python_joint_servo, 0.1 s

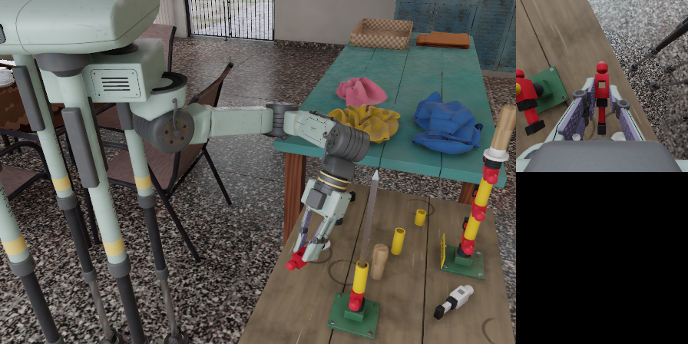R joints -42 76 80 119 -107 -90 58, 551 -202 84, -34 -34 -88, -70 72 0, 22. Torso joints 592. Base. Camera 463 -884 697, -2 85 -52, 100 1 -2
arm.servo_j([-0.730, 1.327, 1.396, 2.079, -1.867, -1.575, 1.004])
arm.gripper.move(0.022)
torso.move(0.592)
base.move(0.000, 0.000, 0.000)

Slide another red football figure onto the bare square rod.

arm.servo_j([-0.689, 1.395, 1.297, 2.035, -1.953, -1.602, 0.932])
arm.gripper.move(0.000)
